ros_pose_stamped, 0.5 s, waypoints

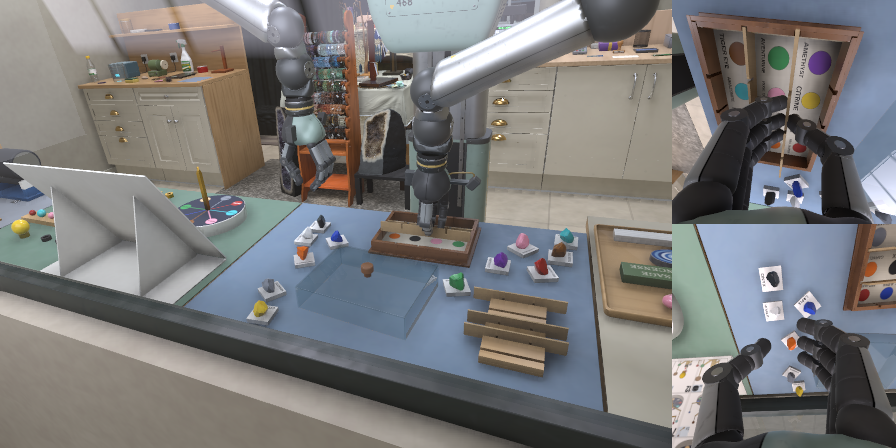R 371 -216 962, 1 0 -100, 0 100 0, 30, tips 0 -24 145, 23 23 147, 0 23 147, -23 23 147. L 323 46 853, -12 -5 -99, 99 2 -12, 0, tips 0 11 144, 23 -4 146, 0 -4 146, -23 -4 146. Base. Camera 1168 245 1310, -80 -40 -45, -41 91 -9
right_pose: {position: {x: 0.3710, y: -0.2164, z: 0.9623}, orientation: {x: 0.000, y: 1.000, z: -0.002, w: 0.004}}
right_gripper: {position: 0.0300}
right_thumb: {thumb_x: 0.0000, thumb_y: -0.0245, thumb_z: 0.1447}
right_index: {index_x: 0.0230, index_y: 0.0232, index_z: 0.1465}
right_middle: {middle_x: 0.0000, middle_y: 0.0232, middle_z: 0.1465}
right_ring: {ring_x: -0.0230, ring_y: 0.0232, ring_z: 0.1465}
left_pose: {position: {x: 0.3234, y: 0.0458, z: 0.8528}, orientation: {x: -0.699, y: -0.712, z: 0.061, w: 0.027}}
left_gripper: {position: 0.0000}
left_thumb: {thumb_x: 0.0000, thumb_y: 0.0114, thumb_z: 0.1437}
left_index: {index_x: 0.0230, index_y: -0.0041, index_z: 0.1457}
left_middle: {middle_x: 0.0000, middle_y: -0.0041, middle_z: 0.1463}
left_ring: {ring_x: -0.0230, ring_y: -0.0045, ring_z: 0.1463}
base: {forward: 0.0000, left: 0.0000, turn_left: 0.000}

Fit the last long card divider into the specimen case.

right_pose: {position: {x: 0.3710, y: -0.2163, z: 0.9623}, orientation: {x: 0.000, y: 1.000, z: -0.001, w: 0.000}}
right_gripper: {position: 0.0304}
right_thumb: {thumb_x: 0.0000, thumb_y: -0.0243, thumb_z: 0.1448}
right_index: {index_x: 0.0230, index_y: 0.0233, index_z: 0.1465}
right_middle: {middle_x: 0.0000, middle_y: 0.0233, middle_z: 0.1465}
right_ring: {ring_x: -0.0230, ring_y: 0.0233, ring_z: 0.1465}
left_pose: {position: {x: 0.3223, y: 0.0449, z: 0.8503}, orientation: {x: -0.705, y: -0.706, z: 0.061, w: 0.028}}
left_thumb: {thumb_x: 0.0000, thumb_y: -0.0008, thumb_z: 0.1384}
left_index: {index_x: 0.0230, index_y: 0.0019, index_z: 0.1427}
left_middle: {middle_x: 0.0000, middle_y: 0.0049, middle_z: 0.1412}
left_ring: {ring_x: -0.0230, ring_y: 0.0029, ring_z: 0.1430}
base: {forward: -0.0001, left: 0.0000, turn_left: 0.000}
